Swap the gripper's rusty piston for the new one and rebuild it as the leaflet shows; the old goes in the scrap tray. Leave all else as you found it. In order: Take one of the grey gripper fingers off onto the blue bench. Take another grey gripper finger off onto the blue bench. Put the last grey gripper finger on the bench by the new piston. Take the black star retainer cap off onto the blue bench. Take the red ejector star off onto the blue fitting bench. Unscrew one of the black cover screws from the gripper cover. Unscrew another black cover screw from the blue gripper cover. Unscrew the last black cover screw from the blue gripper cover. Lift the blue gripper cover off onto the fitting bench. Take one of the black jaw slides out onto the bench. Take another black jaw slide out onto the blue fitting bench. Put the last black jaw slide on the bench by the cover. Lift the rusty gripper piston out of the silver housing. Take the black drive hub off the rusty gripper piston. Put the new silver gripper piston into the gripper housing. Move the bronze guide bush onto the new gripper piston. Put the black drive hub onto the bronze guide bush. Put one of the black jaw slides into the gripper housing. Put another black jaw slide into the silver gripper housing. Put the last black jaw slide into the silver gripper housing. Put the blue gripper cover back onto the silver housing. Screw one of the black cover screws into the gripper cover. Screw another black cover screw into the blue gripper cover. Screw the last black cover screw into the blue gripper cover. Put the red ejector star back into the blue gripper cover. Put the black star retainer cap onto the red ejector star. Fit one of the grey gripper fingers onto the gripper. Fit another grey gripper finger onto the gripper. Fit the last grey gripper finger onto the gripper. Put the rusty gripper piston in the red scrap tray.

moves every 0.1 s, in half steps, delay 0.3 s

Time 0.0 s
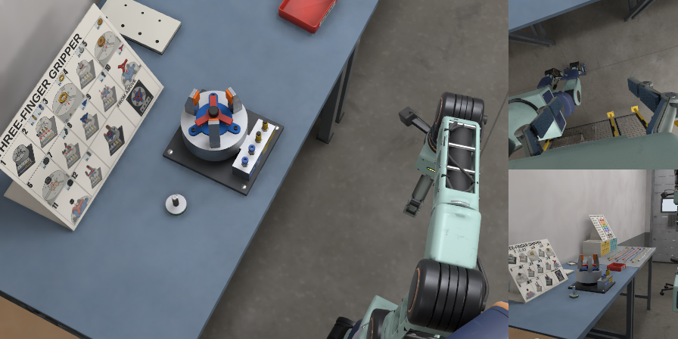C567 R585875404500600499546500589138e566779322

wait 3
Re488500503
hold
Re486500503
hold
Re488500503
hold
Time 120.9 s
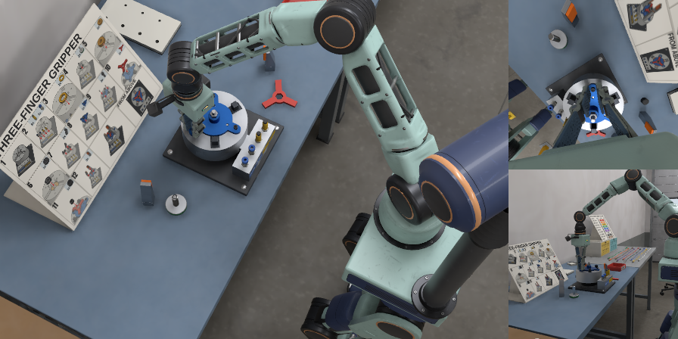C567 R468929459500600500433500574016e540810452

R500502500500608500500
R502502500500608500500
R502502500500608500500
R502502500500608500500
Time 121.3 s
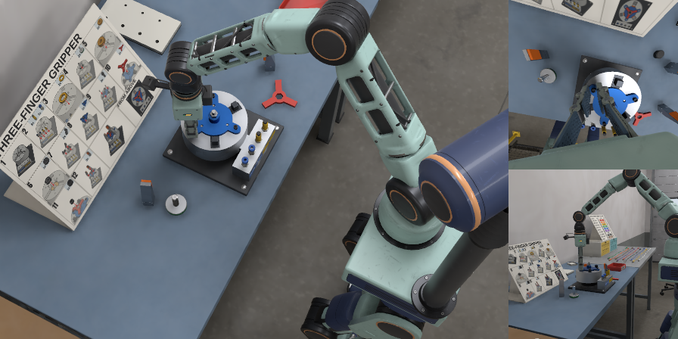C567 R468929459500600500507500600016e537807445

R500502500500606500500e486496475
R500502500500608500500
R500502500500606500500
R500502498500606500500
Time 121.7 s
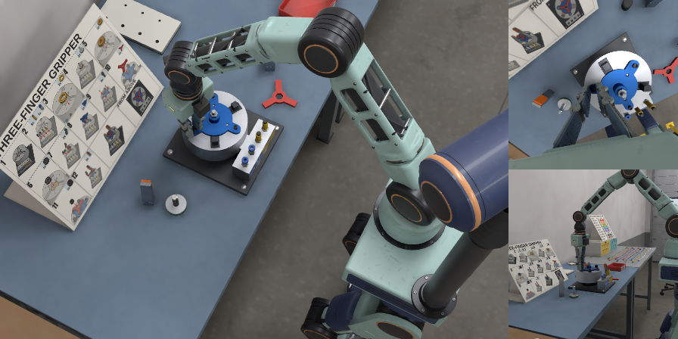C567 R468929459500600500577500564016e533804437

R500502498500606500500
R500502498500608500500
R500502500500608500500
R498502500500606500500e484502477
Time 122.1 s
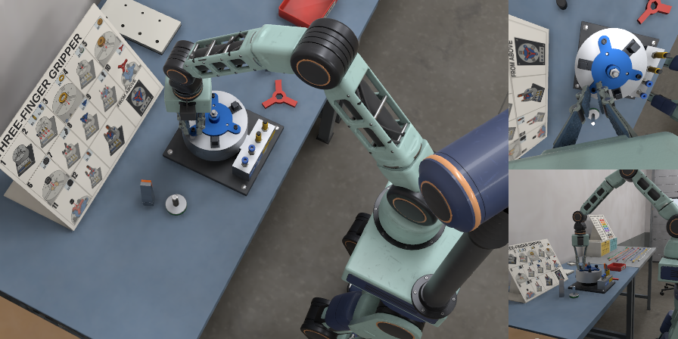C567 R468929459501600500599499489016e530803431

R498502500500606500500
R500502500500606500500
R502502500502584500500
R502502500500542498500
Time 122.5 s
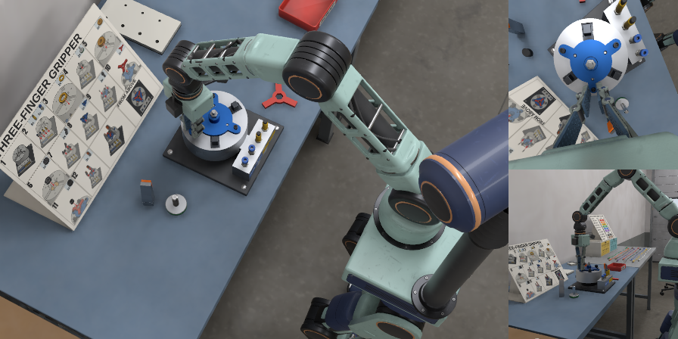C567 R468929459501600500561499421016e527803425

R500502500500510498500
hold
hold
R500502502500498500484
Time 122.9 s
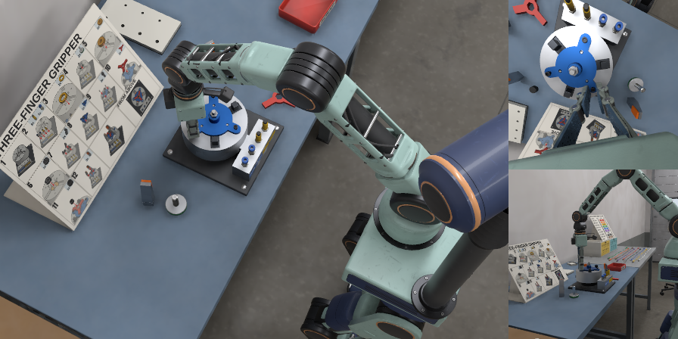C567 R468929459501600500517500401016e524803420

hold
hold
hold
hold
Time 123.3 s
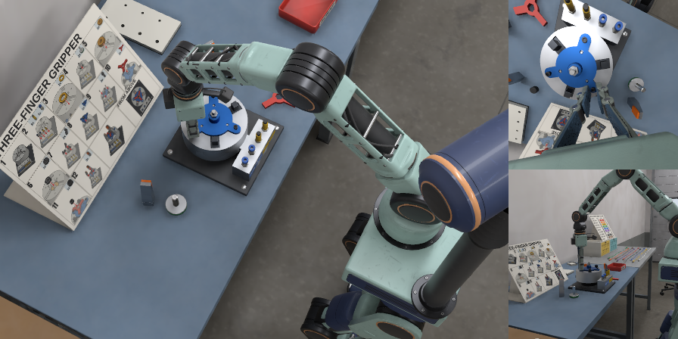C567 R468929459501600500517500401012e524804420

hold
R500500500500476500500
R500500500500432500500
R500500500500402500500
R500500502500394500500
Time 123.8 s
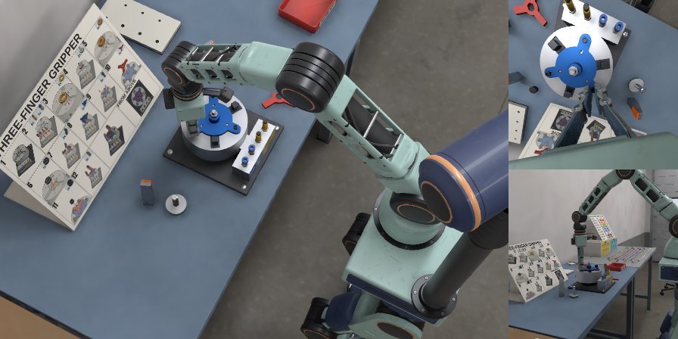C567 R468930459501600500517500402009e524804420

R500500502498394500500e521500537
R500500502498392500500
R500500502498394500500
R500500502500394500500
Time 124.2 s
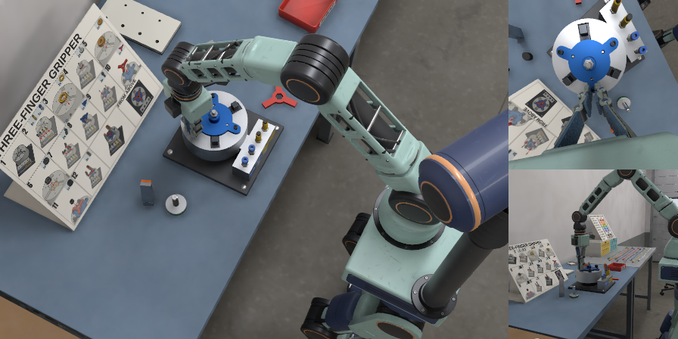C567 R468930459501600501572500430009e527803424

R500500502500394500500
R500500502498392500500
R498500502498392500500
R498500502500392500500e519508537
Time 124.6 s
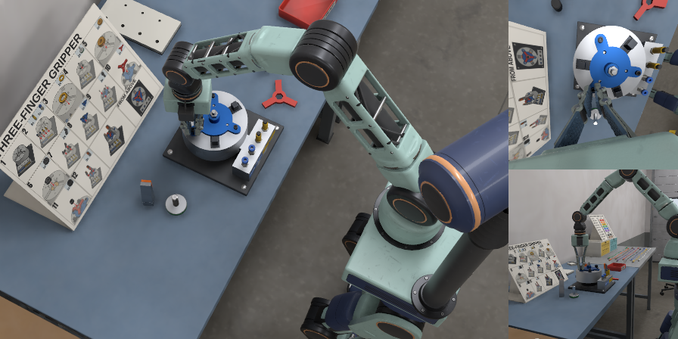C567 R468929459501600500600499504009e530804431

R498500502500392502500
R498500502498392502500
R498500502498392500500
R498500500500392500500
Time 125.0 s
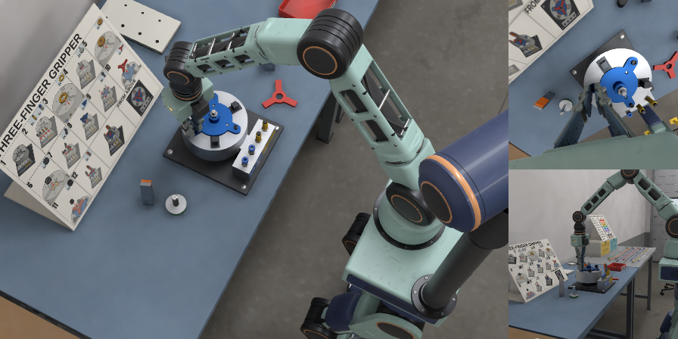C567 R468929459501600500567499574009e534805438

R498500500500392500500
R498500500500392502500
R498500500500392500500e519518537
R498500500500392500500
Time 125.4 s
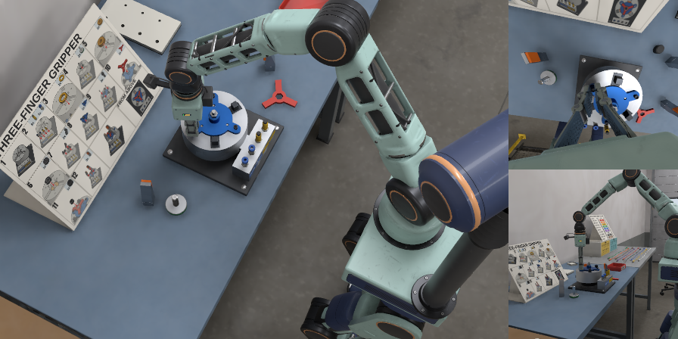C567 R468929459501600500493500600009e537807445

R498500500498394500500
R498500500498394500500
R498500500498392500500
R500500500498392500500
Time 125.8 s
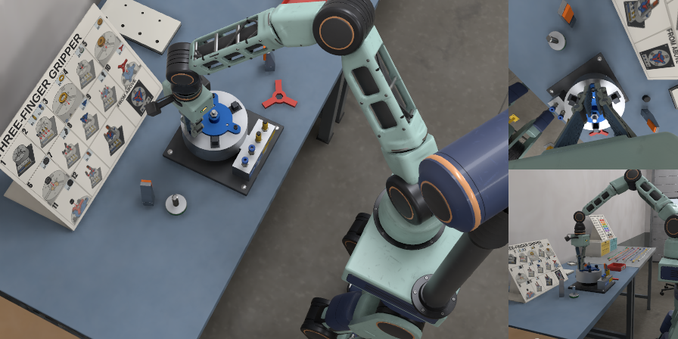C567 R468929459501600501422500563009e540810452

R500500500498394502500
R500500500500392502500e516528533
R500500500500416500514
R500500500498460500507
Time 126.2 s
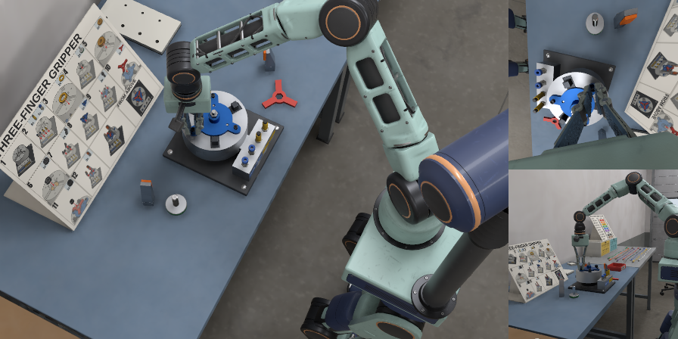C567 R468929459501600500401501488009e543815458

R500502500498490500500
R500502500
R500500500500524500500
R500500498500568500500
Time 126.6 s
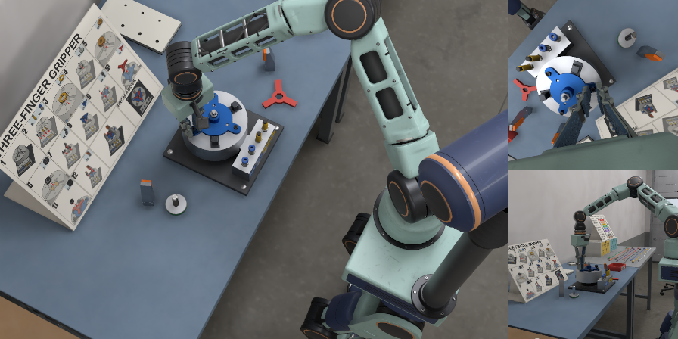C567 R468929459500600500424500436017e546819463

R500500498500598500500
R500500500500606500500
R502500500500608500500
R500500500500608500500e486480473
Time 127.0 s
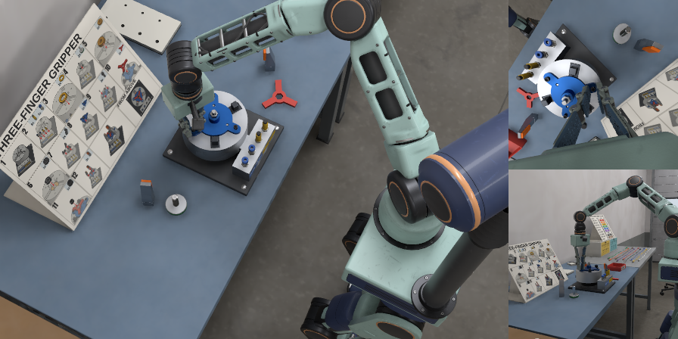C567 R468929459500600500411500454016e545817462

R500500498500608500500
R500500500500610500500
R500500500500608500500
R500500500500606498500
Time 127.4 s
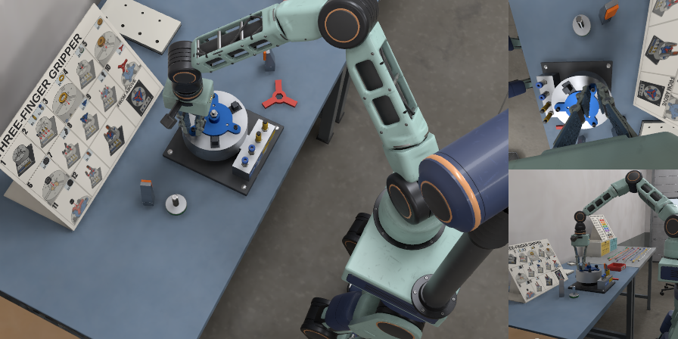C567 R468929459500600499405500531016e542812455

R500500500500606498500
R500500500500608500500e486488473
R500500500500608500500
R500500500500606500500
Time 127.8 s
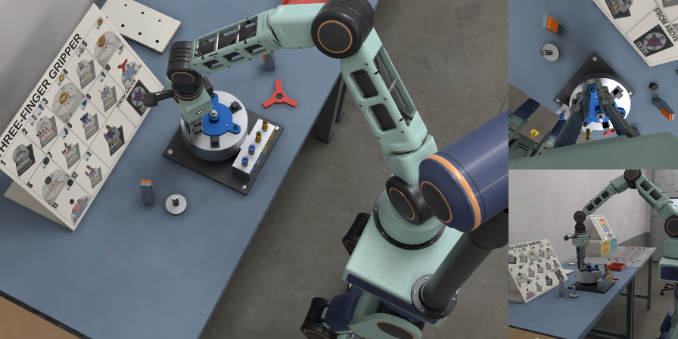C567 R468929459500600500457501590016e539808448

R500500500502608500500
R500500500502608500500
R500500500500608500500
R500500500500608500500
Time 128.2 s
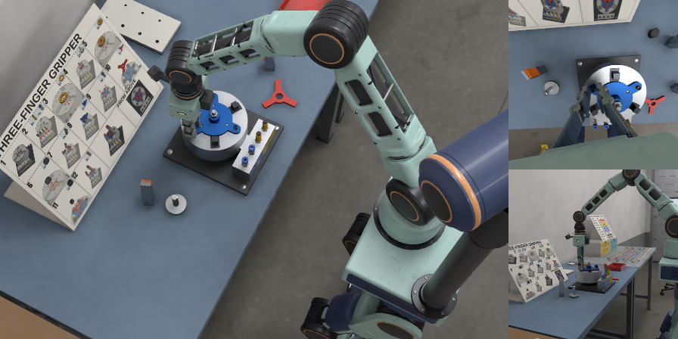C567 R468929459500600499535500593016e535805441

R500500500500608500500e486496475
R500500500500608500500
R500500500500606500500
R500500500500608500500
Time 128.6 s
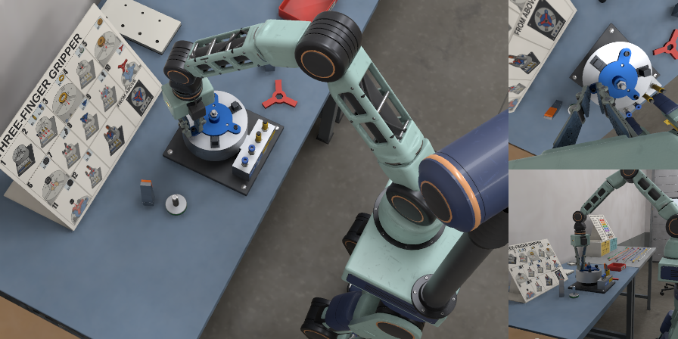C567 R468929459501600500592499539016e532804434

R500500500500608500500
R500500500500608500500
R500500500500606500500
R500500500502606498500e486502473
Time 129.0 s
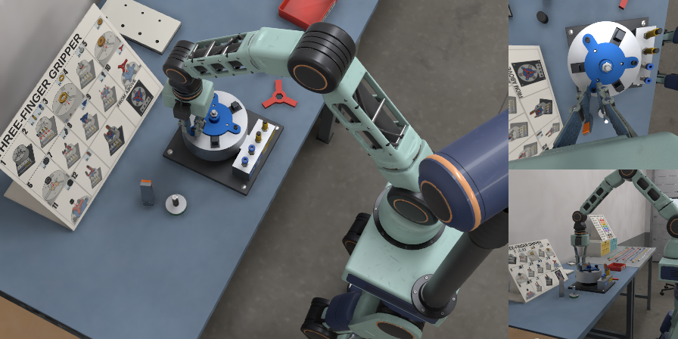C567 R468929459501600500592499460016e529803428

R500500500502584498500
R500500500500542500500
hold
hold
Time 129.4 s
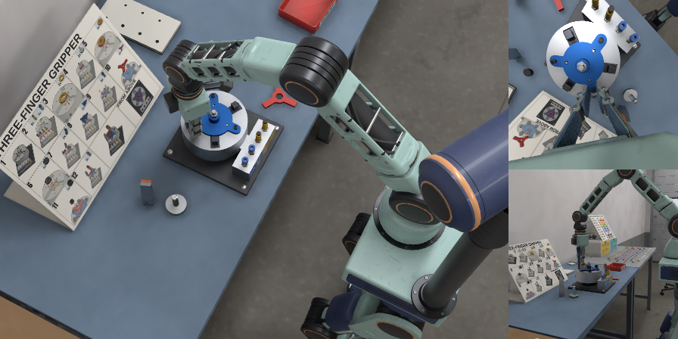C567 R468929459501600500535500406016e525803422

hold
hold
R500500500500500500484
hold
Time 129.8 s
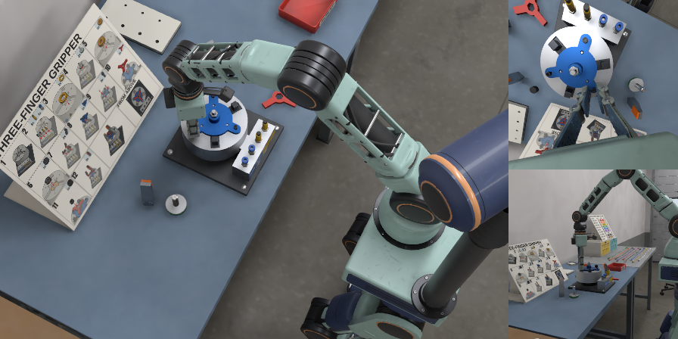C567 R468929459501600500517500401016e525803421

hold
R498500500
R498500500500492500500
R498500500500454500500
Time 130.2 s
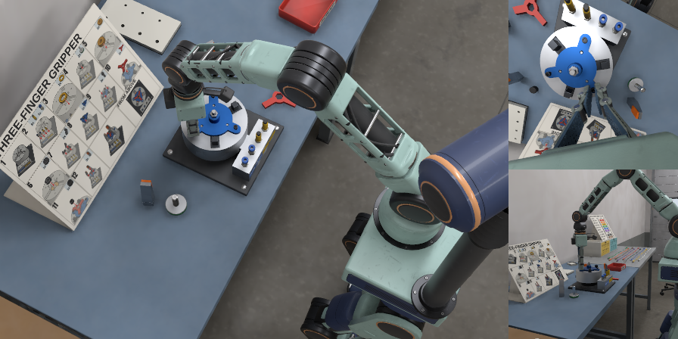C567 R468929459501600500517500401009e525803421

R498500500500414500500
R500500500500396500500
R500500500500394502500
R500500500500392502500
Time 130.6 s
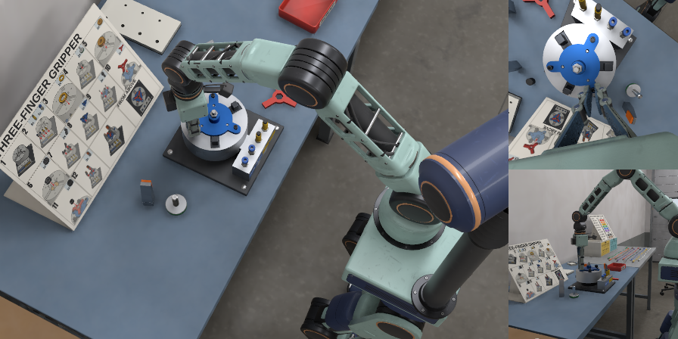C567 R468929459501600500539500408009e525803422

R498500500498392500500
R498500500498392498500
R498500500500392500500e519504537
R498500500500394502500
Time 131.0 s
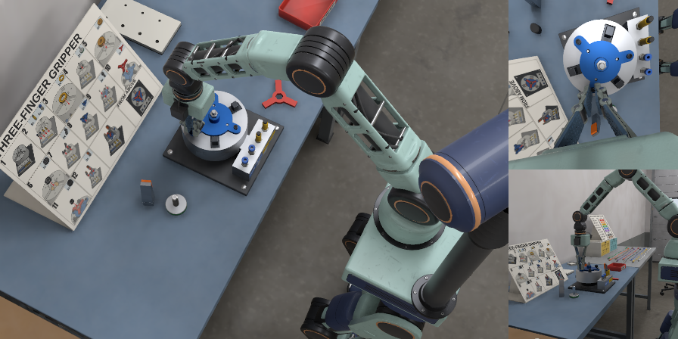C567 R468929459500600501593500464009e528803427

R498500502498392500500
R498500500498394500500
R498500500498392500500
R498500500500392502500
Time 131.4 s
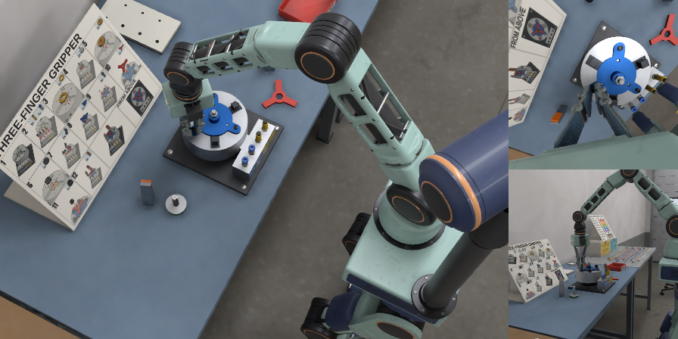C567 R468929459501600500590499543009e532804434

R498500500500394502500
R498500500500394500500
R498500500498392500500e519516539
R498500500498392500500
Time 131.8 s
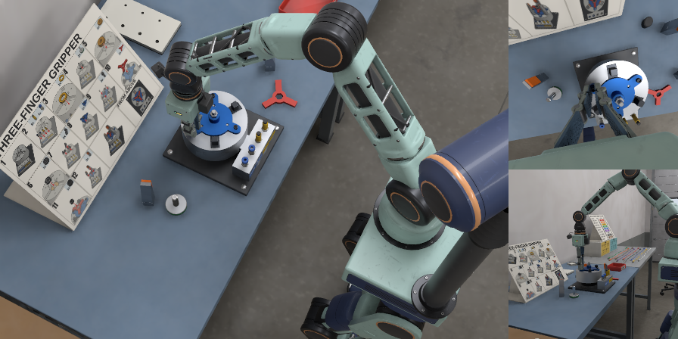C567 R468929459501600500532500595009e535805440

R498500500498392500500
R498500500500392500500
R498500500500394502500
R498500500498392502500e519522537
